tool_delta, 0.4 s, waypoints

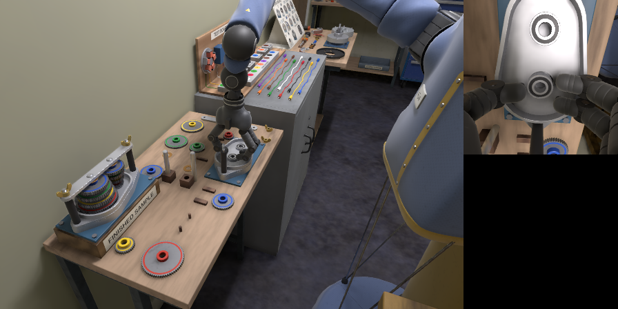R 3 609 848, -1 100 -1, 93 1 -38, 33, tips 0 -28 159, 15 27 161, -15 27 160. Base. Camera 656, 0 58 81, 100 0 0

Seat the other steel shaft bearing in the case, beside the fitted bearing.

R499492470501501500530t500486512i500520517m500519517 B500500500
